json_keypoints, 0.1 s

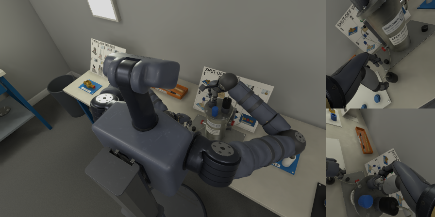R 490 -52 306, 0 0 -100, 77 64 1, 10, tips 15 34 124, 24 58 125, 6 59 125, -10 43 56, -22 42 51. L 367 58 110, 0 0 -100, -98 19 0, 60, tips 15 -9 124, 24 -84 125, 6 -84 126, -10 -41 66, -21 -39 59. Base. Camera -184 -274 1034, 51 43 -75, 53 -84 -12
{"right": {"points": [489.8, -52.0, 425.5, 478.8, -61.1, 305.4, 501.8, -42.1, 305.6], "thumb": [15.0, 33.6, 124.0], "index": [23.6, 58.2, 125.0], "middle": [5.9, 58.6, 124.6], "ring": [-10.3, 43.1, 56.0], "little": [-21.9, 41.6, 51.0]}, "left": {"points": [366.8, 57.8, 230.5, 328.1, 65.5, 110.3, 406.4, 50.1, 110.6], "thumb": [15.1, -9.1, 124.1], "index": [23.8, -84.1, 125.2], "middle": [5.7, -83.7, 125.6], "ring": [-9.7, -40.6, 65.7], "little": [-21.2, -38.7, 59.4]}, "base": [0.0, 0.0, 0.000]}

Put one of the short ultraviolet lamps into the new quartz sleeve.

{"right": {"points": [490.3, -52.1, 421.2, 482.3, -58.5, 301.2, 497.7, -45.8, 301.2], "thumb": [17.0, 46.3, 120.4], "index": [23.4, 53.2, 123.1], "middle": [5.4, 52.6, 122.6], "ring": [-10.6, 42.7, 55.5], "little": [-21.5, 41.5, 50.9]}, "left": {"points": [367.4, 57.7, 230.5, 328.5, 65.4, 110.3, 407.1, 49.9, 110.6], "thumb": [14.6, -9.3, 124.2], "index": [23.8, -84.3, 125.2], "ring": [-9.7, -40.6, 65.8], "little": [-21.0, -38.6, 59.3]}, "base": [0.1, 0.0, 0.000]}
